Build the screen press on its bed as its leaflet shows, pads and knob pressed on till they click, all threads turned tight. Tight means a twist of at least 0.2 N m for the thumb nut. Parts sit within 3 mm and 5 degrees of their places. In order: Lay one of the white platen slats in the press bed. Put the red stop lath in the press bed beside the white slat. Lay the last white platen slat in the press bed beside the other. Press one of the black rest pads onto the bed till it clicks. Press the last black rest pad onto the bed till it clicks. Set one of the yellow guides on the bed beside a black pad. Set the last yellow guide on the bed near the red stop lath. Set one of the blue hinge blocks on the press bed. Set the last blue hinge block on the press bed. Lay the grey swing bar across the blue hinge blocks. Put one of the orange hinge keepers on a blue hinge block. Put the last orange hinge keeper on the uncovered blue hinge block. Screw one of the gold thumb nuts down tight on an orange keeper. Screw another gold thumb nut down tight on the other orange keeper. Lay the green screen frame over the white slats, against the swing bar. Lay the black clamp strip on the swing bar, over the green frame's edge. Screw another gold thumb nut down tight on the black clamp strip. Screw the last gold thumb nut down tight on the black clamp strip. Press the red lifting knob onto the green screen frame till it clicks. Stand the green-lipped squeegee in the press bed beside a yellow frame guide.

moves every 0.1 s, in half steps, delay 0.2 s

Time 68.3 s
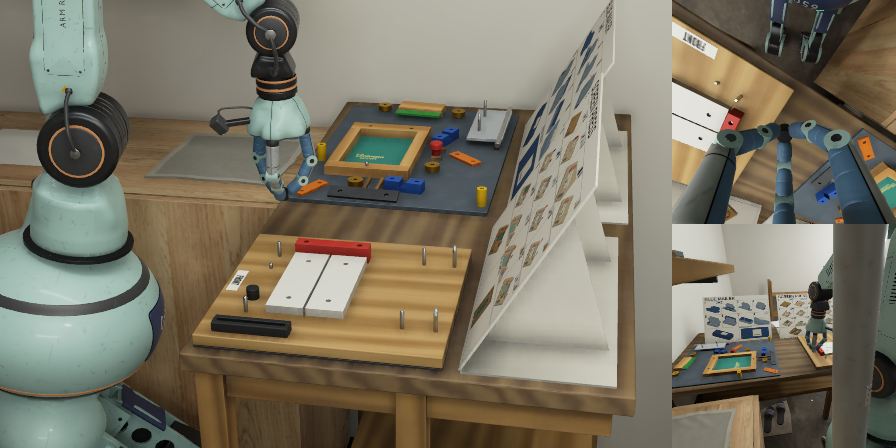C525 R478665634500600502505498600012t500487646i513507646m488507645e410548642

R490526407497442500500
R494546437496460499500
R496548468497480500500
R498540489
R501522498498500499500
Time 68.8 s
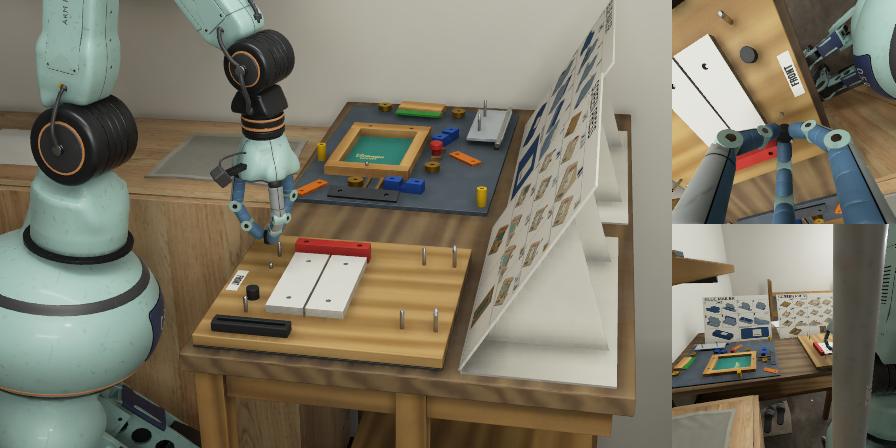C525 R475673613499600501460499592012t500487646i513507646m488507645e420549642

R500508500498500499500
hold
R500500500
hold
R501508498
R501516498
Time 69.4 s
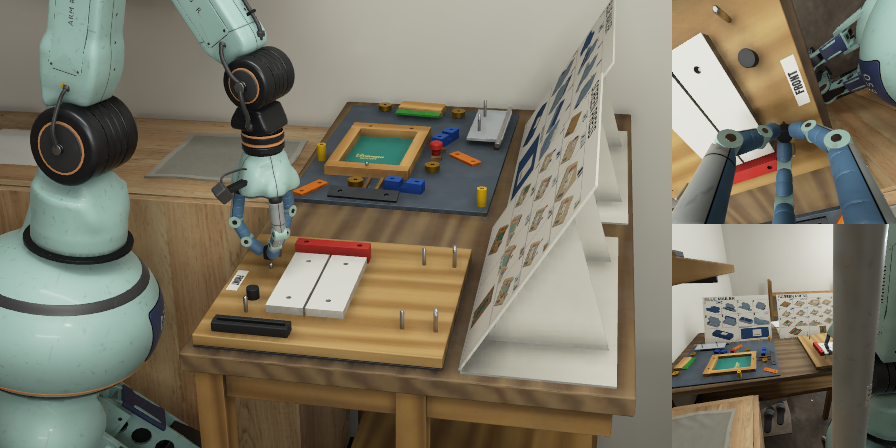C525 R475676613500600500460500591012t500487646i513507646m488507645e423550641

R501518498
R501516498501500498500
R500510500
hold
hold
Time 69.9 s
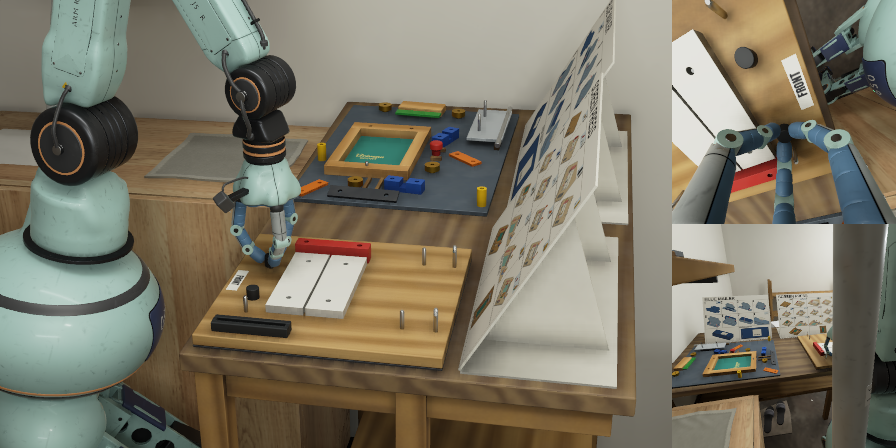C525 R475680613500600501460499591012t500487646i513507646m488507645e426550639

R500506500t500515492i481488487m519489488
R500514500t500525484i469481474m531482475
R500518500t500533476i461477461m538478462
R500522500t500533476i461477461m538478462
R500528500t500533475
